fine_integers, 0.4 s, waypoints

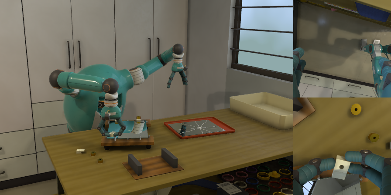R 629 -283 89, 1 -1 -100, -68 -74 0, 15, tips 0 -18 129, 12 12 129, -12 15 131. L 270 450 171, -1 0 -100, 0 -100 0, 126, tips 0 75 145, 12 -74 147, -12 -74 147. Base. Camera 1829 -1001 640, -77 59 -26, 61 79 0
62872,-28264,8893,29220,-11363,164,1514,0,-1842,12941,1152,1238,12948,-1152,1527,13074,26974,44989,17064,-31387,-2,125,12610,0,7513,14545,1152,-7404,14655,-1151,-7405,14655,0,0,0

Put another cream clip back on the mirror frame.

63779,-18630,8796,30482,-7308,163,18,0,-1442,12841,1152,1038,12948,-1151,929,12779,26958,44970,17077,-31393,0,119,12610,0,7513,14545,1151,-7404,14655,-1152,-7405,14655,-3,2,0
